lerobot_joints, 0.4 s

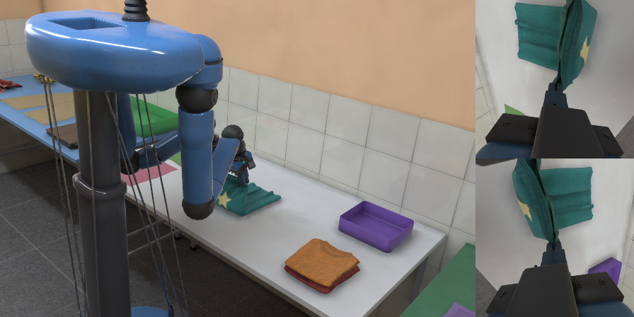R joints -26 -2 124 -8 -102 -67, 442 -74 154, 36 2 -93, 93 0 36, 4. L joints -27 -1 123 -11 -103 -67, 443 75 154, 36 2 -93, -93 0 -36, 2. Torso joints 708. Base. Camera -718 -1178 953, 65 64 -40, 72 -69 5
{"right_j1.pos": -26.0, "right_j2.pos": -2.1, "right_j3.pos": 123.6, "right_j4.pos": -8.3, "right_j5.pos": -102.1, "right_j6.pos": -67.5, "right_grip.pos": 4, "left_j1.pos": -27.3, "left_j2.pos": -1.5, "left_j3.pos": 122.8, "left_j4.pos": -10.8, "left_j5.pos": -102.9, "left_j6.pos": -66.9, "left_grip.pos": 2, "t1.pos": 708.4, "forward.pos": 0.0, "left.pos": 0.0, "turn_left.pos": 0.0}

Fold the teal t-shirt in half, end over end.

{"right_j1.pos": -23.8, "right_j2.pos": 2.5, "right_j3.pos": 119.1, "right_j4.pos": -7.4, "right_j5.pos": -102.3, "right_j6.pos": -69.3, "right_grip.pos": 0, "left_j1.pos": -24.9, "left_j2.pos": 2.9, "left_j3.pos": 118.6, "left_j4.pos": -9.8, "left_j5.pos": -103.1, "left_j6.pos": -68.8, "left_grip.pos": 0, "t1.pos": 708.4, "forward.pos": 0.1, "left.pos": 0.0, "turn_left.pos": 0.0}
